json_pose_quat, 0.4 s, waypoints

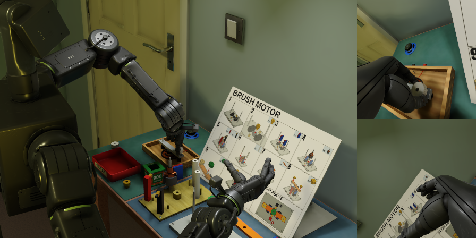R 505 -220 250, 43 89 16, 90 -43 1, 81, tips 13 -10 103, 18 89 104, 3 90 105, -11 90 102, -24 88 86. L 537 206 54, -1 -1 -100, -59 -81 2, 10, tips 12 -24 104, 12 -56 105, 6 -38 53, -8 -35 47, -18 -34 43. Base. Camera -99 -1059 884, 40 80 -45, 90 -45 0
{"right": {"position": [0.505, -0.220, 0.250], "rotation": [0.404, -0.546, -0.347, -0.647], "gripper": 0.081, "thumb": [0.013, -0.010, 0.103], "index": [0.018, 0.089, 0.104], "middle": [0.003, 0.090, 0.105], "ring": [-0.011, 0.090, 0.102], "little": [-0.024, 0.088, 0.086]}, "left": {"position": [0.537, 0.206, 0.054], "rotation": [0.008, 0.951, -0.310, -0.001], "gripper": 0.010, "thumb": [0.012, -0.024, 0.104], "index": [0.012, -0.056, 0.105], "middle": [0.006, -0.038, 0.053], "ring": [-0.008, -0.035, 0.047], "little": [-0.018, -0.034, 0.043]}, "base": [0.000, 0.000, 0.000]}

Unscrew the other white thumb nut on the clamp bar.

{"right": {"position": [0.505, -0.221, 0.249], "rotation": [0.404, -0.546, -0.348, -0.646]}, "left": {"rotation": [-0.001, 0.985, -0.172, -0.001], "gripper": 0.000, "thumb": [0.015, -0.041, 0.098], "index": [0.016, -0.035, 0.098]}}
